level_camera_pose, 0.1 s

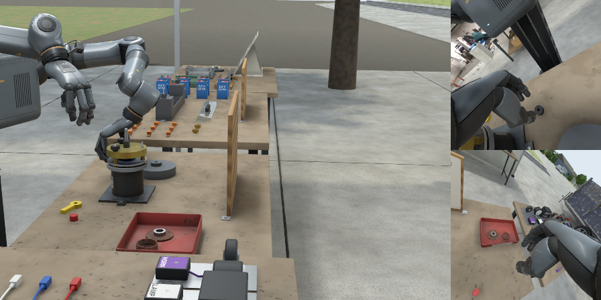R -346 299 1351, 1 100 0, 69 0 -73, 33, tips 17 22 123, 26 71 124, 6 71 124, -13 40 67. L -342 513 1752, 0 100 0, 99 0 13, 33, tips 17 -22 123, 26 -72 125, 6 -71 124, -13 -40 66. Base. Camera 591, 0 27 96, 100 -1 0
R413575588501600500569500427033t500500500i500500500m500500500r500500500 L414628688500600500599500513033t500500500i500500500m500500500r500500500 B500500500

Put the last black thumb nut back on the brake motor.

R414575588501600500569500427033m500500501 L414630688500600500599500513034t501500500i501499500m500499500r500500499
